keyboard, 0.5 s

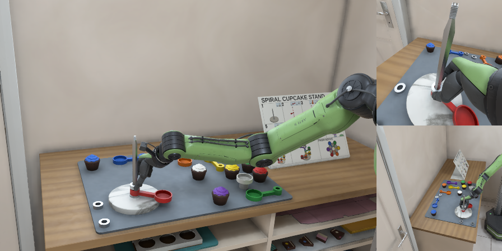R -143 599 1098, -41 91 -11, -27 0 96, 17, tips 15 23 124, 15 65 126, 7 45 65, -10 42 58. Base. Camera 671, 2 34 94, 100 -5 0

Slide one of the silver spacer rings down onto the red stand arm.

> f3 x3 thumb -1 -8 2 index -1 6 2
